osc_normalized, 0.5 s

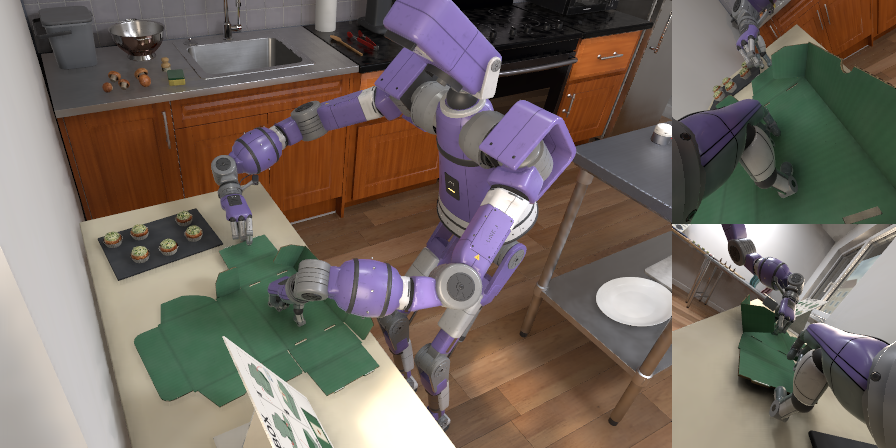R 524 -231 874, 10 46 -88, 19 86 47, 30, tips 15 15 107, 16 77 108, 6 43 74, -10 40 66. L 535 20 849, 2 0 -100, -11 99 0, 29, tips 15 -16 107, 16 -77 108, 6 -43 74, -10 -41 66. Base. Camera 947 782 1772, -46 -65 -60, -84 54 5

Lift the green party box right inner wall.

[0.002, 0.001, 0.079, -0.117, 0.023, -0.006, 0.45, 0.003, 0.007, 0.000, 0.000, 0.000, 0.000, 0.000, 0.000, 0.000, 0.000, 0.000, 0.000, 0.000, 0.000, 0.000, 0.000, 0.000, 0.000, 0.39, 0.000, 0.000, 0.000, -0.006, -0.003, 0.001, 0.000, 0.000, 0.000, 0.000, 0.000, 0.000, 0.000, 0.000, 0.000]
